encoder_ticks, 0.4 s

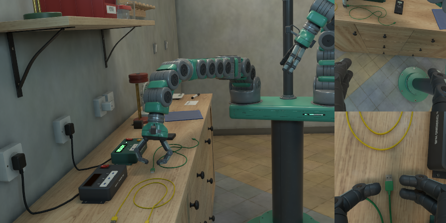R joints 9 28 0 0 4 24 55, 947 -336 826, 38 1 -93, 40 -90 15, 27, tips 0 -23 129, 12 22 130, -12 22 130. L joints -11 2 14 24 6 23 19, 523 58 1111, 8 -56 -82, -96 -25 8, 126, tips 0 75 145, 12 -74 147, -12 -74 147. Camera 1986 239 1279, -88 -42 -22, -42 91 -8
2146,2364,2053,2053,2096,2325,2671,27,0,-23,129,12,22,130,-12,22,130,1925,2074,2209,2319,2116,2308,2266,126,0,75,145,12,-74,147,-12,-74,147

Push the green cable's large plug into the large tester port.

2135,2372,2056,2045,2075,2331,2706,27,0,-23,129,12,22,130,-12,22,130,1925,2074,2209,2319,2116,2308,2266,126,0,75,145,12,-74,147,-12,-74,147
